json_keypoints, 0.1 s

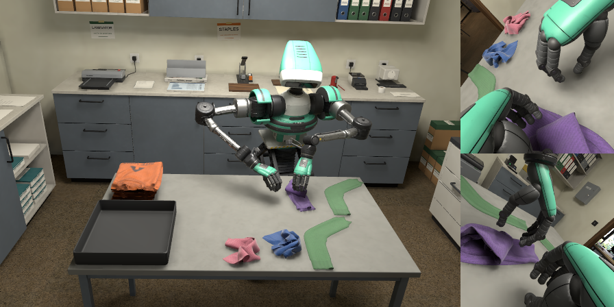R 476 -249 55, 27 26 -93, 66 65 38, 20, tips 15 29 124, 21 65 125, 4 65 125, -12 65 121, -28 68 110. L 486 -134 65, -10 7 -99, -76 64 12, 45, tips 15 -17 124, 21 -77 126, 4 -77 125, -13 -77 122, -28 -80 109. Base. Camera 1974 -877 1012, -87 23 -44, 25 97 3
{"right": {"points": [443.3, -280.6, 165.7, 462.7, -262.1, 47.0, 489.4, -235.9, 62.3], "thumb": [15.1, 29.5, 124.0], "index": [20.9, 64.9, 125.3], "middle": [3.8, 65.0, 125.1], "ring": [-12.4, 65.2, 121.3], "little": [-27.9, 67.6, 109.5]}, "left": {"points": [498.1, -142.4, 183.7, 461.5, -112.8, 68.6, 511.3, -154.4, 60.7], "thumb": [14.7, -16.8, 124.5], "index": [21.1, -77.2, 125.7], "middle": [3.7, -77.1, 125.2], "ring": [-12.8, -77.4, 121.7], "little": [-27.8, -79.6, 109.3]}, "base": [0.0, 0.0, 0.000]}

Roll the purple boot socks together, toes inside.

{"right": {"points": [443.3, -280.5, 165.4, 462.6, -262.1, 46.6, 489.4, -235.7, 62.0], "thumb": [15.3, 29.9, 124.4], "index": [20.9, 65.2, 125.7], "middle": [4.3, 65.2, 124.9], "ring": [-12.4, 65.7, 121.3], "little": [-27.9, 67.4, 109.5]}, "left": {"points": [501.0, -144.0, 172.2, 465.2, -114.4, 57.3, 512.2, -154.3, 49.2], "thumb": [14.7, -18.8, 124.4], "index": [21.1, -75.2, 125.8], "middle": [3.7, -75.1, 125.2], "ring": [-12.8, -75.4, 121.7], "little": [-27.9, -77.6, 109.3]}, "base": [0.2, -0.1, 0.000]}
